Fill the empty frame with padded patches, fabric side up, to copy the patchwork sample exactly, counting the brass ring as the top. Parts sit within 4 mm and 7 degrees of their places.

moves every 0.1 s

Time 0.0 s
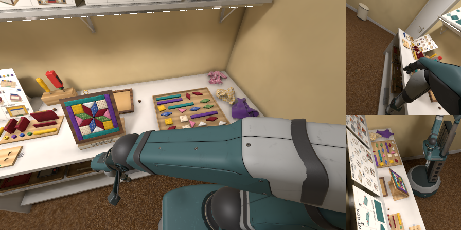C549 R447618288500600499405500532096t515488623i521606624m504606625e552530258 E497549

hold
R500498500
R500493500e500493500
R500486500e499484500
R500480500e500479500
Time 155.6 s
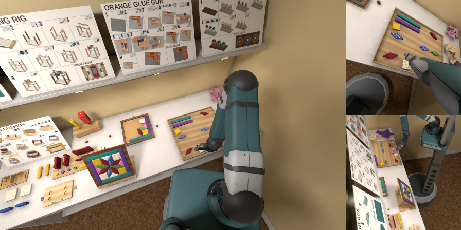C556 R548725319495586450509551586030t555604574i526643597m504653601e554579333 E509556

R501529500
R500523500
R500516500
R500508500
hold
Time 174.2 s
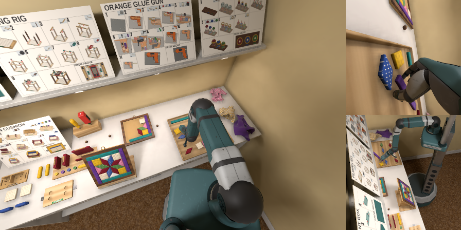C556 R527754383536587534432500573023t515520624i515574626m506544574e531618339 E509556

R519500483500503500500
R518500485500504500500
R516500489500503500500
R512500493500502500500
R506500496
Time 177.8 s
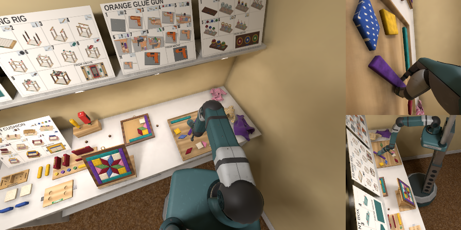C556 R544753397545581538436500577011t516528624i515566626m506544567e542622340 E509556

R499481500
R497474500500499500500
R497477500
R499488500t499506499m500501499
hold
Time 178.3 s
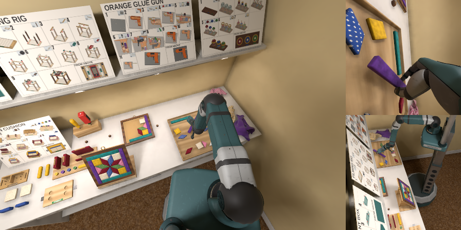C556 R543743397545581538435500576012t516528624i515566626m506544565e541612340 E509556

hold
hold
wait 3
R500499500
Re500500499
Re500500499
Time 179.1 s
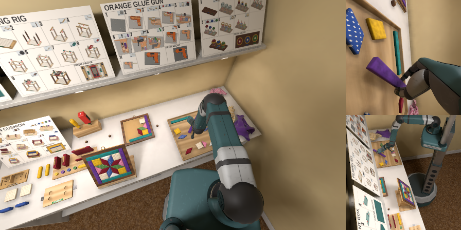C556 R543743397545581538435500576012t515528624i515565626m506545565e541612340 E509556

Re500501499
Re500501499
Re500501499
Re500500499
Re500500499
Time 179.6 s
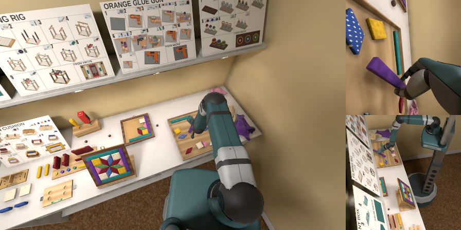C556 R543742397545581538435500576012t515528624i515565626m506545565e541610340 E509556

Re500500499
Re500501499
Re501501499
Re501499498
Re500500498
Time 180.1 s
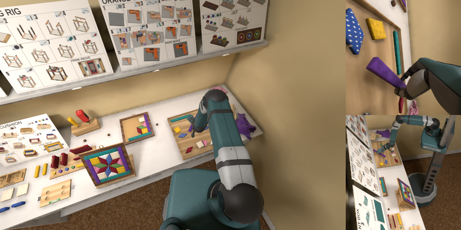C556 R543736397545581538435500576012t515528624i515565626m506545565e541605340 E509556

Re500499497
Re500500497
Re500500497
Re500500497
Re500501496
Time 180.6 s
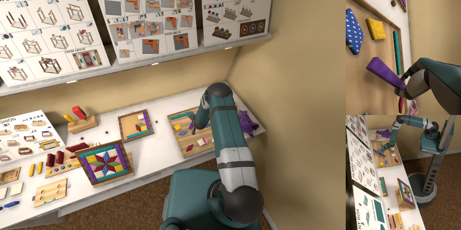C556 R543726397545581538435500576012t515528624i515565626m506545565e541595338 E509556

Re500501495
Re500501494
Re500501494
Re500502494
Re501502494
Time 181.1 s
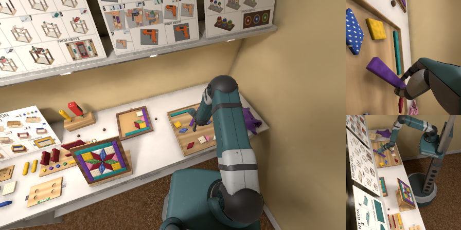C556 R543714397545581538435500576012t515528624i515565626m506545565e542584335 E509556

Re500502494
Re500502495
Re500502496
R500501500e500502497
Re500502498
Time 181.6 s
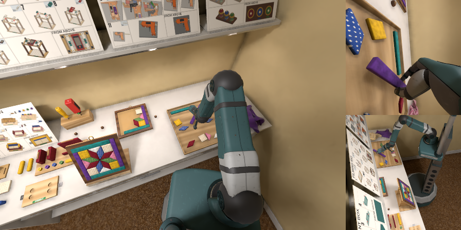C556 R543707397545581538435500576012t515528624i515565626m506545565e542577333 E509556

hold
hold
hold
R498499500500499500500
R484492498501496500500
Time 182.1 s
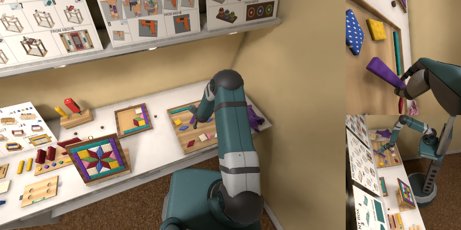C556 R542706397545581539434500575012t515528624i515565626m506545565e541577332 E509556

R468485496501493500500
R456487494500491500500
R450494493500489500500
R448498493500489500500
R447499493500489500500
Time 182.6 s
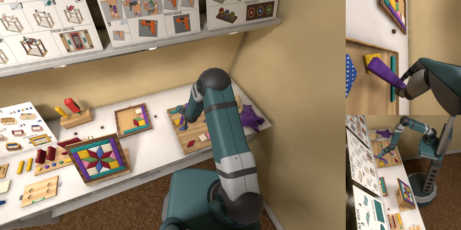C556 R517701394537580547422500562012t515528624i515565626m506545565e529572329 E509556

R446500493500489500500
R446501492500489500500
R446501492500489500500t499507498i502492498
R446500492501490500500
R446500492500490500500
